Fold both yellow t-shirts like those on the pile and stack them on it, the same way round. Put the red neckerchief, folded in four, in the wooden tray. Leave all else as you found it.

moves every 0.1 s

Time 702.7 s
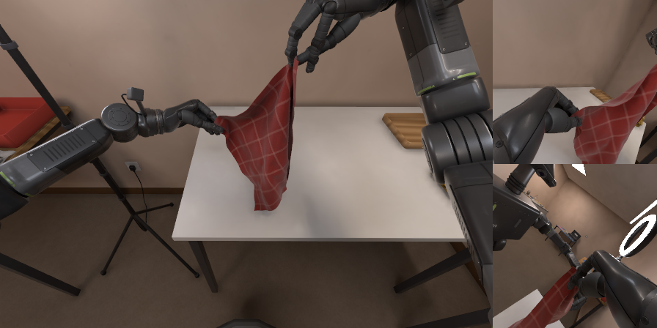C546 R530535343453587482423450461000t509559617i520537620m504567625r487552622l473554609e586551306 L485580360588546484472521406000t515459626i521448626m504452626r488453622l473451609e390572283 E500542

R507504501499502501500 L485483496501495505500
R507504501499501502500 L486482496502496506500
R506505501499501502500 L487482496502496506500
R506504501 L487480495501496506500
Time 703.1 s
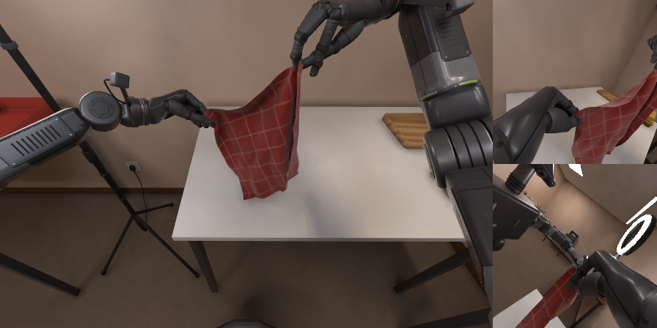C546 R532537344451585482423448463000t509559617i520537620m504567625r487552622l473554609e587553305 L479574359584553491477521405000t515459626i521448626m504452626r488453622l473451609e385563280 E500542

R506504501500501501500 L487480495501495507500
R506504501500501502500 L488480494501495507500
R506505501499501502500 L488479493501495507500
R506505501499501501500 L489478492501496507500
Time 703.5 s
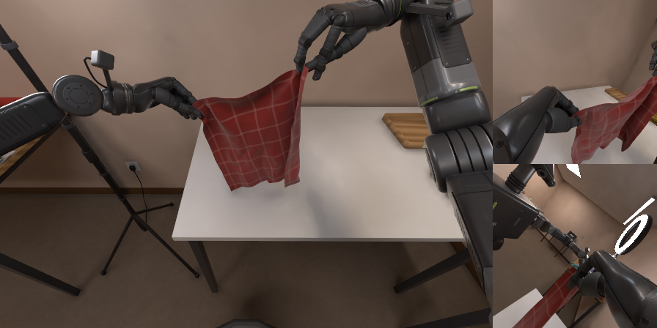C546 R534540345449584482424446464000t509559617i520537620m504567625r487552622l473554609e589555305 L474566357579561497482520404000t515459626i521448626m504452626r488453622l473451609e381554276 E500542

R506505501499501501500 L490478492501496507500e494479491
R506505501500502502500 L492478492501496507500
R506505501 L495478492500495507500
R507505502500501501500 L498479491500495508500
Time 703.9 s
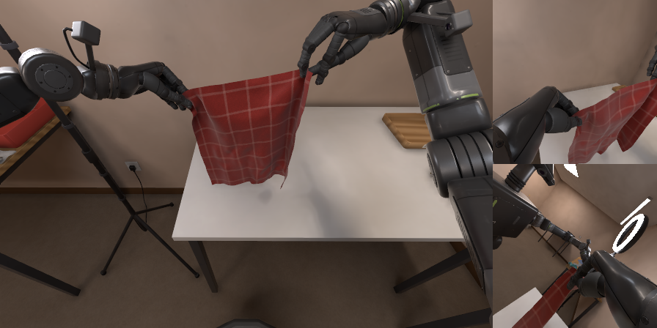C546 R536542346447583482424445466000t509559617i520537620m504567625r487552622l473554609e590558304 L470558355573568503486519403000t515458626i521448626m504452626r488453622l473451609e380547273 E500542

R507505502499501501500 L500479491501495509500
R506506502499502502500 L502479491501495510500
R506507502 L503478491500495510500
R507507502499501501500 L503479491500495510500
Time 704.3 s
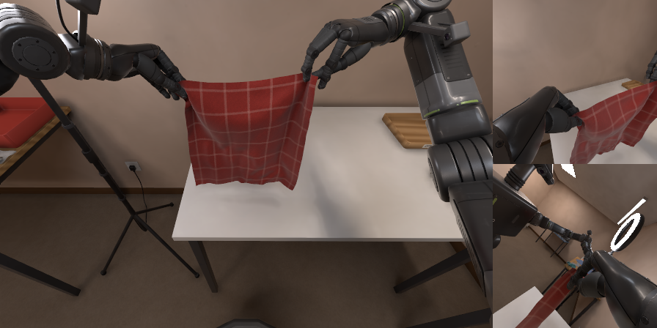C546 R539545347445582482425443468000t509559617i520537620m504567625r487552622l473554609e592560303 L470550352563577508490518402000t515458626i521448626m504452626r488453622l473451609e380540273 E500542

R506506502499501501500 L502480492500495509500
R505505502500501501500 L502483492500496507500
R503504501500501501500 L502487493500497506500
R503503500500501501500 L501491495500498504500
